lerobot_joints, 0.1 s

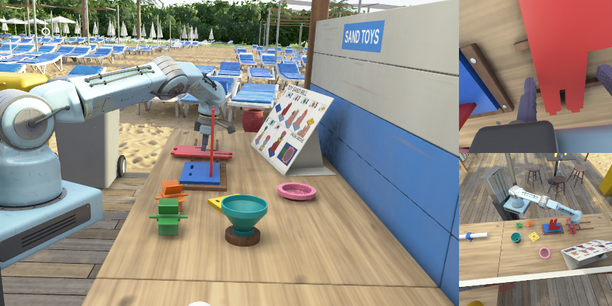R joints 18 76 39 43 -60 86 -132, 756 -56 51, -4 10 -99, 91 42 0, 72. Torso joints 542. Base. Camera -527 -778 439, 87 42 -27, 44 -89 4
{"j1.pos": 17.9, "j2.pos": 76.1, "j3.pos": 39.5, "j4.pos": 42.6, "j5.pos": -59.7, "j6.pos": 85.8, "j7.pos": -132.3, "grip.pos": 100, "t1.pos": 541.6, "forward.pos": 0.0, "left.pos": 0.0, "turn_left.pos": 0.0}

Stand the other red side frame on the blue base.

{"j1.pos": 18.0, "j2.pos": 76.7, "j3.pos": 39.3, "j4.pos": 43.9, "j5.pos": -59.6, "j6.pos": 83.4, "j7.pos": -130.2, "grip.pos": 100, "t1.pos": 541.6, "forward.pos": 0.0, "left.pos": 0.0, "turn_left.pos": 0.0}
